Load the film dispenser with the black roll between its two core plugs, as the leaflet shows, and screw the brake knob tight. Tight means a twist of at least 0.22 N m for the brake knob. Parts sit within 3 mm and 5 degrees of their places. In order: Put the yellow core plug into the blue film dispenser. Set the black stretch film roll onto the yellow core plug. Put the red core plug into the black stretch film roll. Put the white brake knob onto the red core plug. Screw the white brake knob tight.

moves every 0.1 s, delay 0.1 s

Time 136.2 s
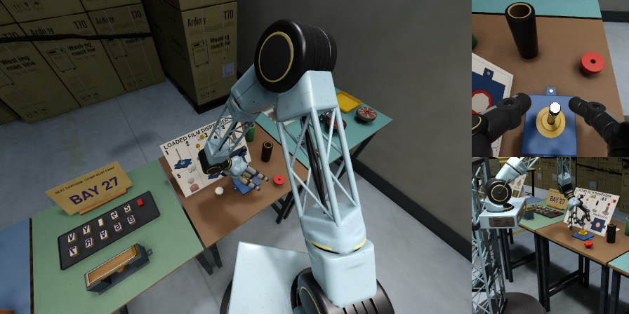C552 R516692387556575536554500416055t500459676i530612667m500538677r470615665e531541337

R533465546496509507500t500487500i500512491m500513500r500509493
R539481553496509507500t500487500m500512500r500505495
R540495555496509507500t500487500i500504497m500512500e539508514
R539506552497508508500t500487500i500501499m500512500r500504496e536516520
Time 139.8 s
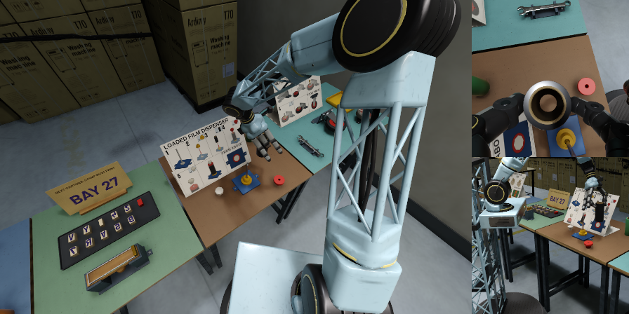C552 R529660400547586519536501407051t500458676i530598675m500532678r470603673e554525321

R487465478i500497501
R491478486
R496490494
R499496498
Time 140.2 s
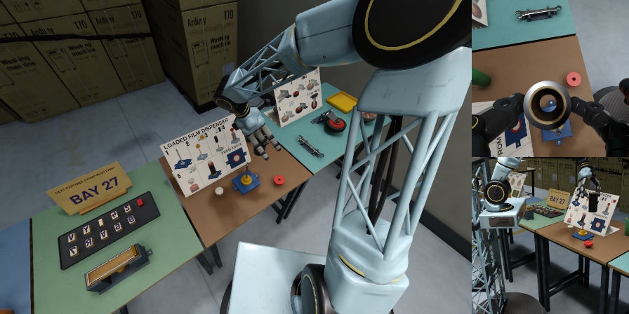C552 R525650393547586518536500407051t500458676i530595676m500532678r470603673e553519312

hold
hold
R495500495
R489500489
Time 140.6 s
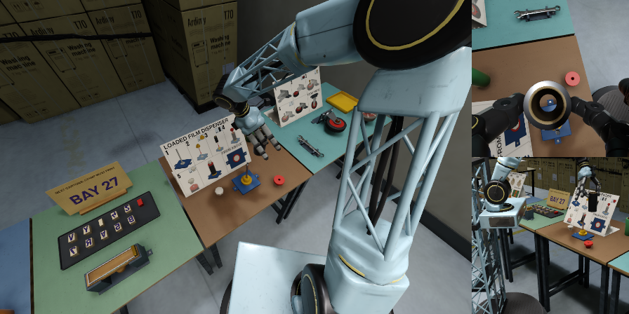C552 R524650393547587518536500407051t500458676i530595676m500532678r470603673e552519312

R479501481
R472503475
R471507474
R476513478
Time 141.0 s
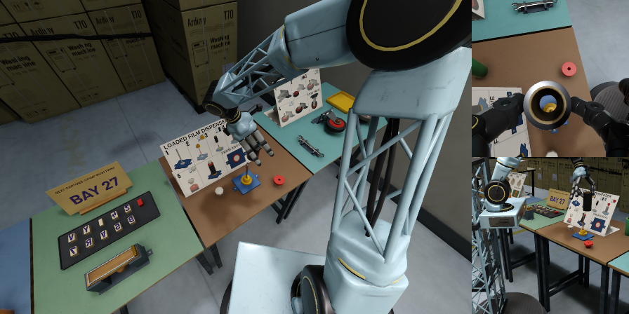C552 R515651384547586518536500407051t500458676i530595676m500532678r470603673e548518310

R486522487
R495530495
R499540499
R500547500
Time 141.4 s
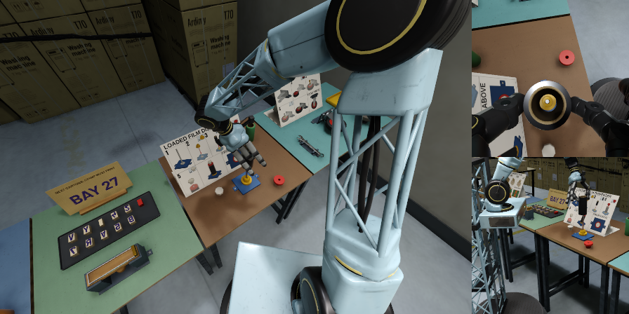C552 R511664380547586518536500407051t500458676i530595676m500532678r470603673e544523318

R500549500e493524533
R500546500
R501536499
R500526499
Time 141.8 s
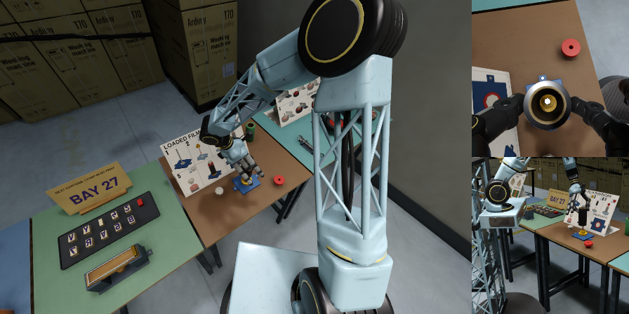C552 R511682380547586517536499407051t500458676i530595676m500532678r470603673e541533330

R500516499
R500513499
R500513500
R500516500
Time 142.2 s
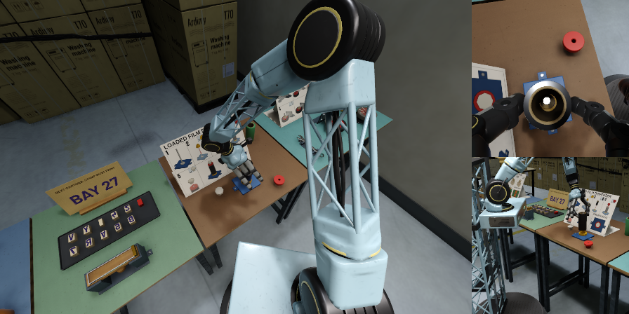C552 R511689380547586518536500407051t500458676i530595676m500532678r470603673e539536334

R500515500
R500511499
R500505499
hold
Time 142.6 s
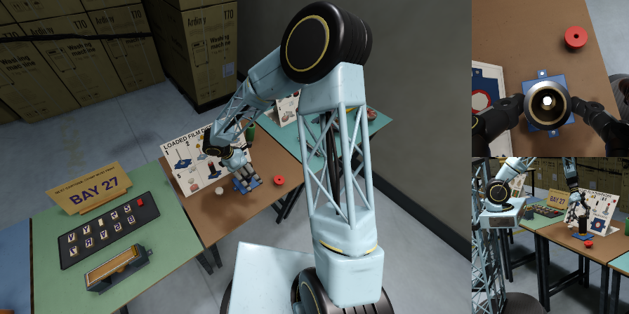C552 R511693380547586518536500407051t500459676i530595676m500533678r470603673e537539337

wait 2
Rt500509499m500486497r500502499
R500501500t500499500m500499500r500501500
Rm500501500
R501500500
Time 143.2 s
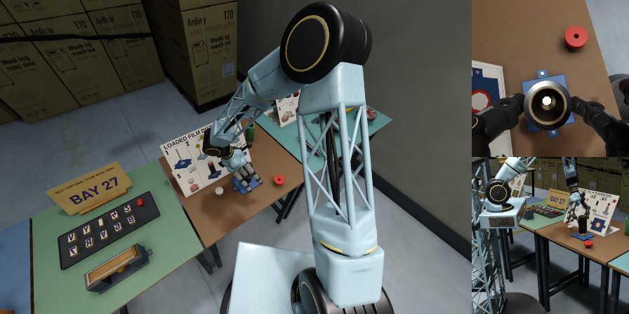C552 R511693380547586518536500407053t500457676i530595676m500534678r470603673e538539337

R503496501t500499500r500499501
R508493503i500502499m500501500r500500501
R520494507500502502500t500495500i500505497m500505500r500503498
R534500510499504504500t500491500i500516492m500513500r500510493
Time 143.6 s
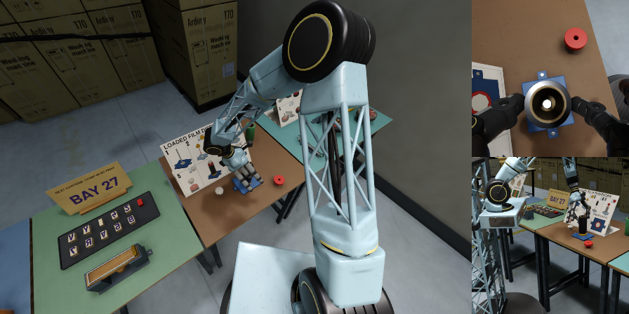C552 R513692381547587518536500407056t500456676i530596676m500535678r470603673e541537335

R548510510497509509500t500489500i500517490m500514500r500514491e524492494
R556520508496514514500t500488500i500516490m500514500r500519486e521492493
R556526504497516516500t500488500i500514489m500512500r500513490e529497499
R555529499498515515500t500488500i500511491m500511500r500510491e536504505
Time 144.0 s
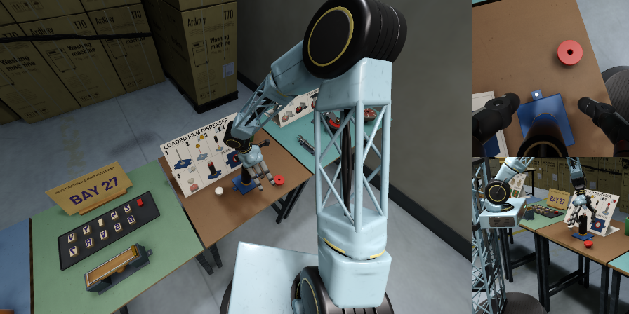C552 R533697385536593508521500402082t500445676i530614665m500551678r470617664e551535334

R551528495498509510500t500492500i500508494r500506495e529507507
R543523493t500496500i500504497e518506506
R530514493t500499500e511504504
R520507494t500502500e507501501
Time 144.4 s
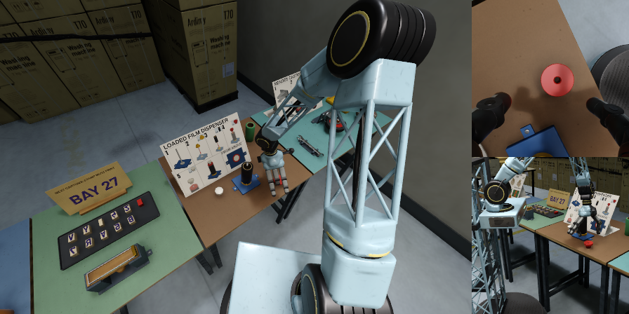C552 R551708383525597502511500401100t500436676i530625657m500559678r470625657e560538337

R510502497i500502498e503500499
Rt500501500
hold
hold
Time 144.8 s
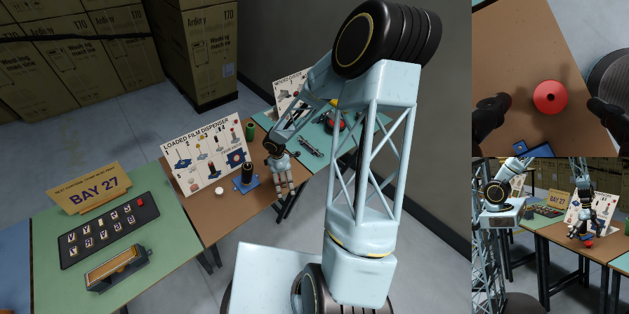C552 R555709382525597502511500401099t500437676i530622659m500559678r470625657e561537336

R500504499t500503500i500502498m500497500
R500510499t500507500m500493500
R500518499t500510500m500490500
R500523500t500510500m500489500
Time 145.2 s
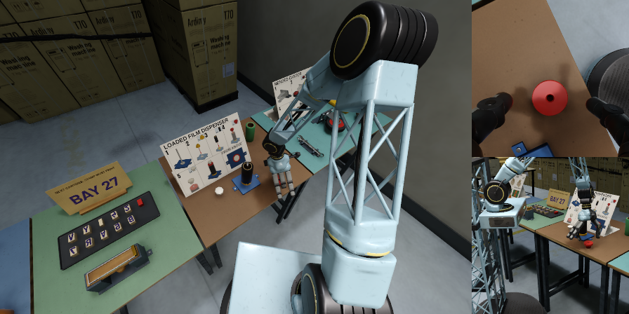C552 R555712381526597502511500401091t500441676i530622660m500555678r470625657e560540339

R500520500t500508500m500489500
R500514500t500506500m500488500
R500506500t500507500m500488500
Rt500509500m500488500
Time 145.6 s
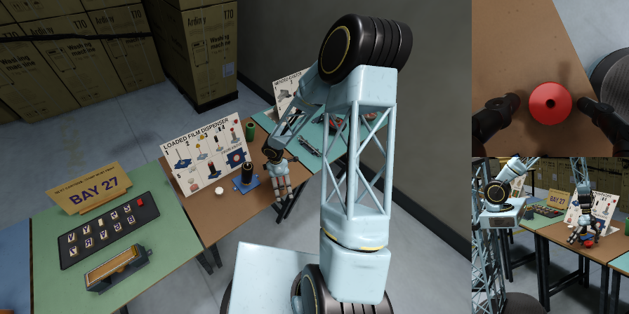C552 R555719381526597502511499401069t500450676i530621660m500542678r470625657e557544344

Rt500511500m500495500
Rt500512500m500495500
Rt500502500m500495499
Rt500505499i500500499m500484496r500497503
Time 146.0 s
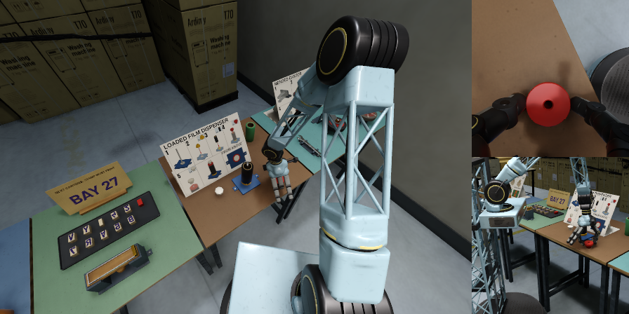C552 R555719381526597502511500401053t500459676i530621660m500536679r470625657e557544343

R500499499t500509497i500496503m500475492r500493506
R500492500t500513497i500493506r500492507
R498482500t500516496i500494505m500477493r500492506
R494466500i500495503m500478494r500492506
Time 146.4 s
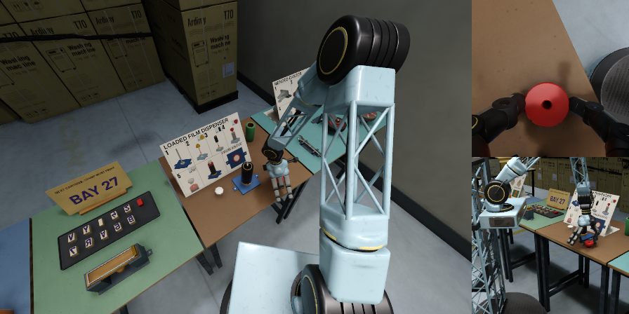C552 R555717381526597503511500401051t500457676i530614666m500532677r470618663e558542341

R488452499t500516497i500496503r500492506
R479443498i500498502r500492505
R471441498
R462444498
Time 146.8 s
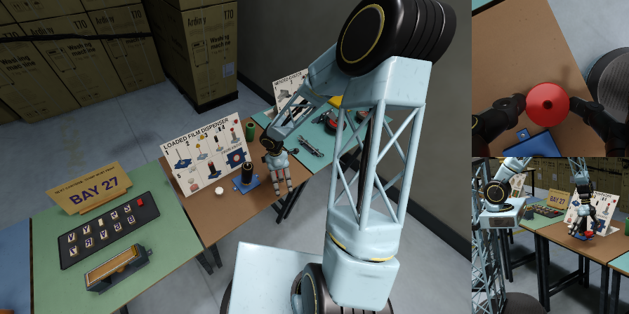C552 R549697381526597503511500401051t500458676i530608671m500532678r470608670e560529327

R457447498i500498501r500494503
R451452497i500496502r500493504
R447456498
R443463497i500496502r500495503
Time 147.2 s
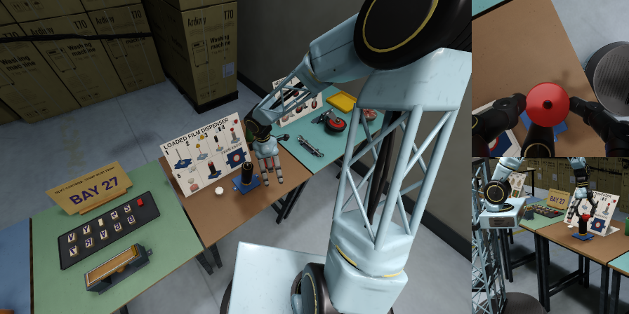C552 R531676380526597503511500401051t500458676i530605672m500532678r470601674e555521315

R441469497i500495502
R444481497
R451493497i500495502
R468505498i500494502r500500499
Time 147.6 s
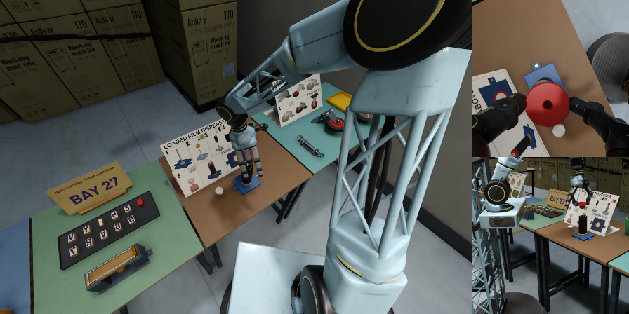C552 R508665378526597503511500401051t500458676i530600674m500532678r470598676e548521315

R484511499
R496509500r500499500
Rr500498501
R500500500
